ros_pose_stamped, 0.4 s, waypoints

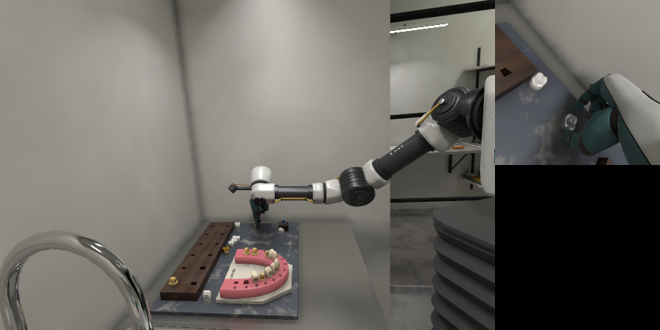R 444 -649 42, 0 0 -100, -8 -100 0, 21, tips 15 22 124, 15 73 125, 6 44 74, -10 41 66, -22 39 59. Base. Camera 663 427 486, -18 -96 -19, -98 20 -9
pose: {position: {x: 0.4444, y: -0.6488, z: 0.0417}, orientation: {x: 0.999, y: -0.041, z: 0.000, w: 0.001}}
gripper: {position: 0.0211}
thumb: {thumb_x: 0.0154, thumb_y: 0.0222, thumb_z: 0.1239}
index: {index_x: 0.0153, index_y: 0.0729, index_z: 0.1250}
middle: {middle_x: 0.0060, middle_y: 0.0437, middle_z: 0.0739}
ring: {ring_x: -0.0097, ring_y: 0.0406, ring_z: 0.0658}
little: {little_x: -0.0216, little_y: 0.0389, little_z: 0.0592}
base: {forward: 0.0000, left: 0.0000, turn_left: 0.000}

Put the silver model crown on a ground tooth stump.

pose: {position: {x: 0.4445, y: -0.6492, z: 0.0290}, orientation: {x: 0.999, y: -0.039, z: -0.001, w: 0.001}}
gripper: {position: 0.0224}
thumb: {thumb_x: 0.0144, thumb_y: 0.0204, thumb_z: 0.1245}
index: {index_x: 0.0147, index_y: 0.0725, index_z: 0.1257}
middle: {middle_x: 0.0062, middle_y: 0.0437, middle_z: 0.0741}
ring: {ring_x: -0.0097, ring_y: 0.0404, ring_z: 0.0660}
little: {little_x: -0.0206, little_y: 0.0393, little_z: 0.0597}
base: {forward: 0.0001, left: 0.0000, turn_left: 0.000}
